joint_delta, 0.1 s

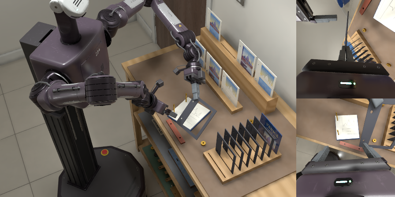R joints 123 6 -132 122 -18 -14 -56, 384 102 153, 25 51 -83, 94 -31 9, 110. L joints 65 82 -88 113 -14 26 119, 501 185 193, 41 -82 -40, 34 54 -77, 2. Torso joints 764. Base. Camera 874 -925 1498, -32 59 -74, 90 42 -6

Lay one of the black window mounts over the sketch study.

L441532482469594592557498 B500500500
